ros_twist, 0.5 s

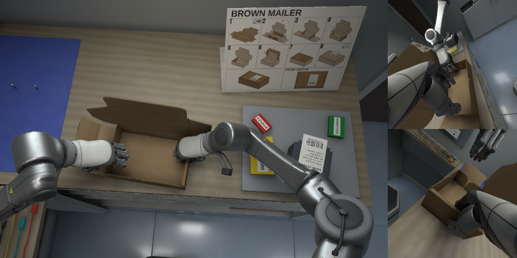R 615 -92 898, -1 1 -100, -1 100 1, 3, tips 18 47 129, 24 67 134, 6 66 134, -11 64 131. L 551 129 1034, 3 2 -100, -31 95 1, 50, tips 13 -18 134, 25 -84 135, 6 -84 136, -11 -84 131. Base. Camera 378 -117 1882, 33 2 -94, 6 -100 0

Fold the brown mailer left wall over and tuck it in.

right_twist: {linear: {x: 0.000, y: 0.005, z: 0.000}, angular: {x: 0.00, y: -0.01, z: 0.06}}
right_gripper: {position: 0.000}
right_thumb: {thumb_x: 0.000, thumb_y: 0.000, thumb_z: 0.000}
right_index: {index_x: 0.000, index_y: 0.000, index_z: 0.000}
right_middle: {middle_x: 0.000, middle_y: 0.000, middle_z: 0.000}
right_ring: {ring_x: -0.002, ring_y: 0.001, ring_z: 0.000}
left_twist: {linear: {x: 0.025, y: 0.211, z: -0.005}, angular: {x: -0.49, y: -0.07, z: 0.01}}
left_gripper: {position: 0.050}
left_thumb: {thumb_x: 0.000, thumb_y: 0.000, thumb_z: 0.000}
left_index: {index_x: 0.000, index_y: 0.000, index_z: 0.000}
left_middle: {middle_x: 0.000, middle_y: 0.000, middle_z: 0.000}
left_ring: {ring_x: 0.000, ring_y: 0.000, ring_z: 0.000}
cmd_vel: {linear: {x: 0.000, y: 0.000}, angular: {z: 0.000}}
